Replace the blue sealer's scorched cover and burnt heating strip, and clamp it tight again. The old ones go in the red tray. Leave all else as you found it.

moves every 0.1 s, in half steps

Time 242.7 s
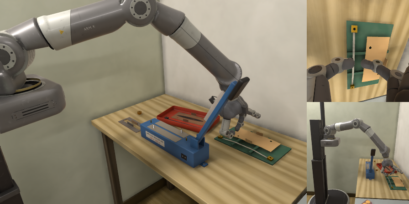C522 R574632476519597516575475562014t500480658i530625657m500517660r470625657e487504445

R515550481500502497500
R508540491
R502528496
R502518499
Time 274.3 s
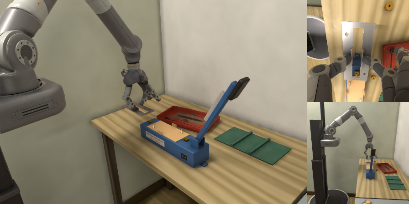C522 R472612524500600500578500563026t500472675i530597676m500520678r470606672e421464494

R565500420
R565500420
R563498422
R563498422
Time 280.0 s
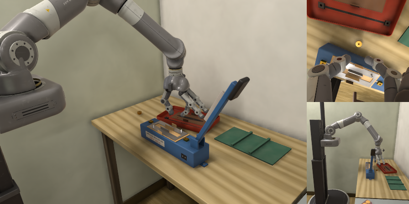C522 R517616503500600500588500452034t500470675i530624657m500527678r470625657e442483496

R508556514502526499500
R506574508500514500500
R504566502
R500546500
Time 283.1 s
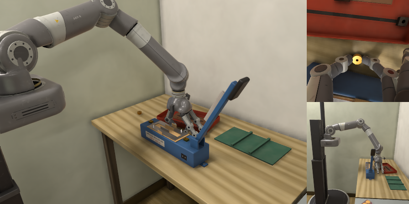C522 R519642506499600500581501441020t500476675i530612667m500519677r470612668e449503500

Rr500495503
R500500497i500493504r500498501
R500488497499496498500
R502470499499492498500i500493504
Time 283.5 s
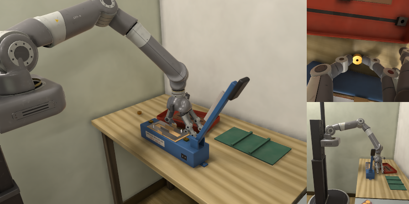C522 R519640505500600500582500443020t500476675i530605671m500519677r470603673e449503500

R501438502500484500500i500493504
R498414501500478500500
R496410498500474500500
R490420497500470500500
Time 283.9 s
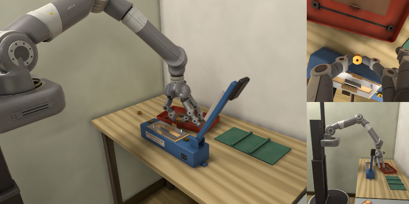C522 R518623505501600501591500458020t500476675i530599675m500519677r470603673e446489497

R486444495498466501500
R482464493498464501500
R478480491498464501500
R476486491498464501500
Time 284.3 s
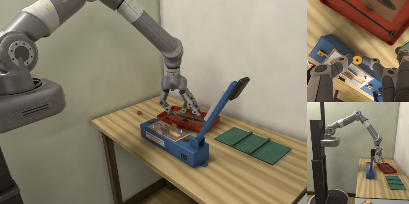C522 R515616504501600500598499481020t500476675i530599675m500519677r470603673e443479494

R474492489500464500500
R473496488500464500500
R473498488500464503500e496480488
R474498489500464503500
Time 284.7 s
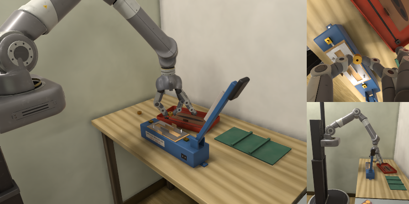C522 R508615501500600500599500513020t500476675i530599675m500519677r470603673e442473490

R474500489498464501500
R475500487500464500500
R473500488500464500500
R473498488500466500500
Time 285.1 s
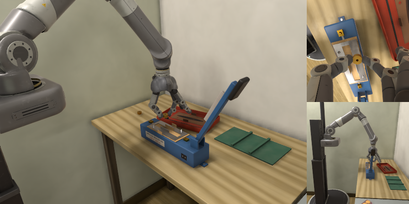C522 R503615499500600500593500537020t500476675i530599675m500519677r470603673e442469486

R474498489500466500500
R474500489500464500500
R473500488498464501500
R473500488498464501500
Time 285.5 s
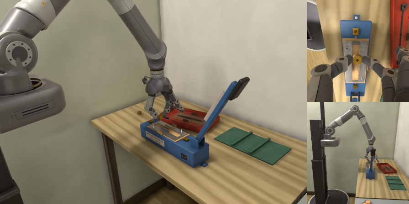C522 R497615496500600500580500561020t500476675i530599675m500519677r470603673e442465482

R473500488500464500500
R473500488501464502500
R474502489501466502500
R477510490500470500500
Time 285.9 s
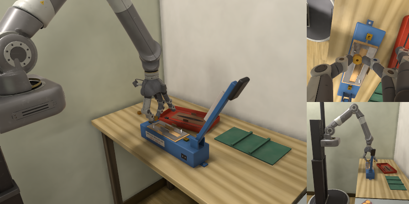C522 R491615493500600500557500582020t500476675i530599675m500519677r470603673e443461478

R485518494500480500500
R493520498498492501500
R499514498500498500500
hold
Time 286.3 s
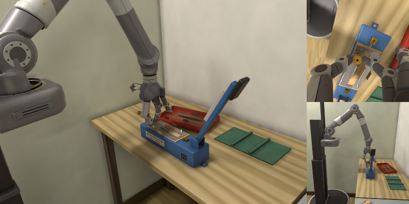C522 R490619493500600500552500586020t500476675i530599675m500519677r470603673e445463477

R499500498500500500500
hold
hold
R500502500
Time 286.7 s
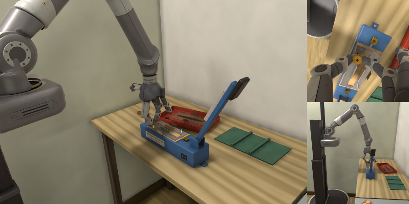C522 R489619493500600500552500586020t500476675i530599675m500519677r470603673e445463477

hold
R500504500
R500504500
R500506500
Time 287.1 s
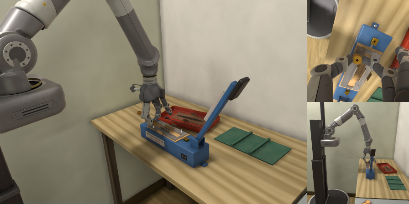C522 R489620493500600500552500586020t500476675i530599675m500519677r470603673e446463478

R500506500
hold
hold
hold
R500506500
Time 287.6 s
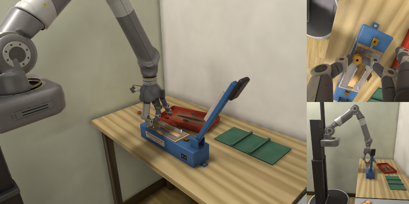C522 R489621493500600500552500586020t500476675i530599675m500519677r470603673e446464478

R500512500500506500500
R502510499500542500500
R502504499500574500500t500508497i500499500m500488496r500504498e479510531
R502504499500556500500t500503499m500496499r500501499
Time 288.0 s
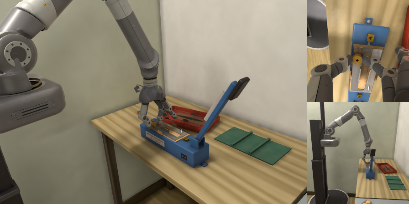C522 R490622493500600500577500563020t500476675i530598675m500519677r470604673e445466481

Rt500499500i500501500m500501500r500501500
R499502498500504500500t500498500i500501500m500502500r500499501
Rt500497500m500503500
R500502500t500498500
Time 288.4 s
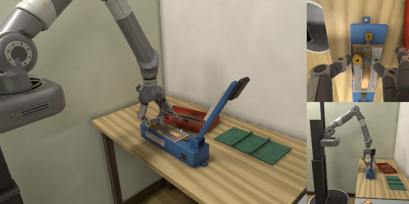C522 R489623493500600500580500560025t500473675i530599675m500522677r470604673e444466483

R500500500500498500500i500503498m500503500r500502499
R500498500500484500500i500507496r500506496
R497498502500470500500i500514491r500511492
R479498516500466500500i500518488r500507495
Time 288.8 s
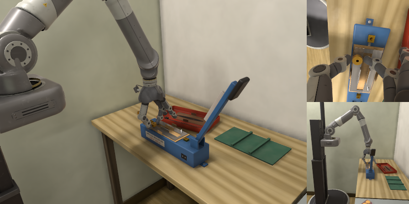C522 R489622493500600500570500571028t500473675i530608670m500524678r470608670e445466481

R464498525500470500500m500501500r500513490
R471498495500482500500i500512491
R493500455i500507494
R532500446r500506495
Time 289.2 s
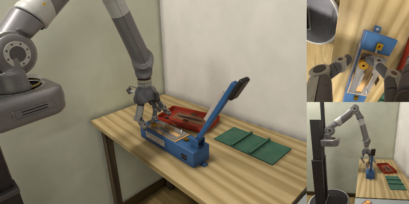C522 R484622492500600500561500579032t500473675i530622660m500528678r470616665e445463479

R559500462i500503497m500497500r500505496
R558504494m500489498r500505496
R543502533m500492499r500505496
R507500555i500504496m500498500r500505495
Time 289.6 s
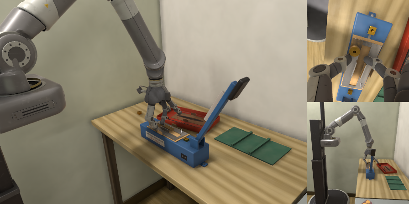C522 R495622492500600500562500579029t500472676i530622660m500524678r470621661e449467478

R471500557r500504496
R441500538t500503500m500501500r500504496
R436500516t500511499i500503497
R461500472t500510499
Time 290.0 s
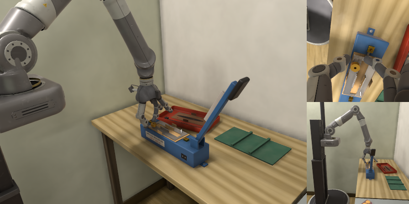C522 R484623497500600500561500579031t500471676i530622660m500525678r470621661e443465482

R492498440t500503499
R531500441
R558502464r500505496e529512485
R558502496t500499500i500503497m500488498e516522508
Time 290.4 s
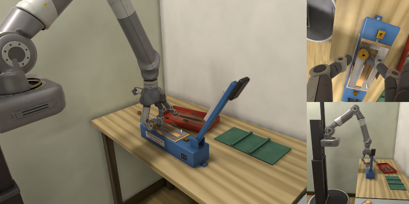C522 R492622487500600500562500579032t500473676i530621660m500528679r470623659e448464476

R541500534
R505500556m500498499r500501499
R470500556i500503497m500500499
R441500538m500501500
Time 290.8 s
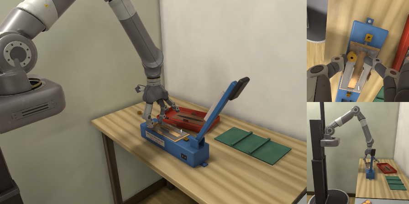C522 R493622494499600499562501579038t500463677i530620661m500525677r470625657e446467481

R436500516t500511498
R463500471t500510498i500503497
R494500439t500503499
R530500444i500503497
